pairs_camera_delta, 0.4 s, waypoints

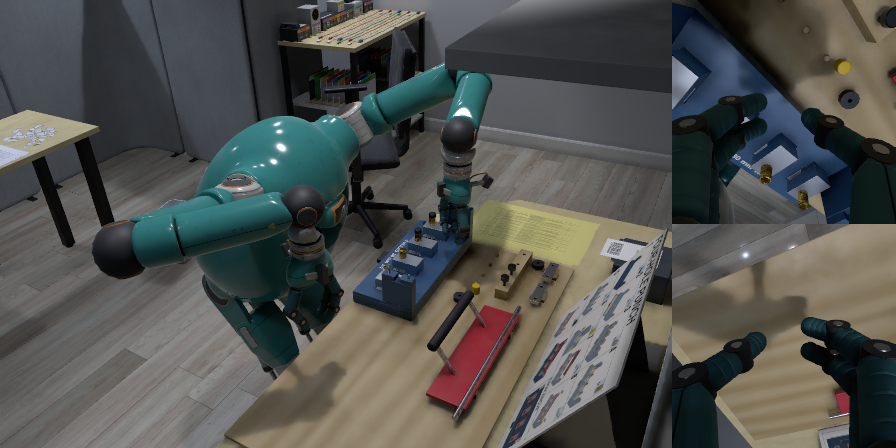R -39 172 1092, 6 85 52, 77 -37 52, 28, tips 0 -23 145, 12 22 146, -12 21 146. L 267 20 1334, 6 85 52, 20 50 -84, 28, tips 0 23 145, 12 -22 147, -12 -22 146. Base. Camera 852, -7 -85 -52

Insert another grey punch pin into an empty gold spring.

R: position x=+0 y=+0 z=+0 grip=+1 thumb thumb_x=+0 thumb_y=+0 thumb_z=+0 index index_x=+0 index_y=+0 index_z=+0 middle middle_x=+0 middle_y=+0 middle_z=+0 | L: position x=+102 y=+68 z=-58 rotation rx=-1.6 ry=-11.4 rz=-7.6 grip=+1 thumb thumb_x=+0 thumb_y=+0 thumb_z=+0 index index_x=+0 index_y=-1 index_z=+0 middle middle_x=+0 middle_y=+0 middle_z=+0 | base forward=+0 left=+0 turn_left=+0.0
